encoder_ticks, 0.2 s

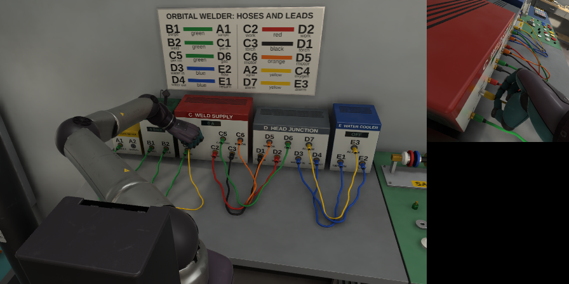R joints -53 80 -69 60 30 62 108, 692 144 95, 33 0 -94, 0 -100 0, 0, tips 17 37 106, 19 52 109, 7 45 63, -10 43 56, -22 42 51. Torso joints 691. Base. Camera -327 -192 761, 83 21 -53, 21 -98 -5
1445,2962,1264,2736,2385,2755,3278,0,17,37,106,19,52,109,7,45,63,-10,43,56,-22,42,51,691,0,0,2048

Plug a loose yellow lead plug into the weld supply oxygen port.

1458,2966,1264,2714,2384,2760,3279,1,20,51,98,22,37,98,7,45,64,-10,43,56,-22,42,51,692,0,0,2048
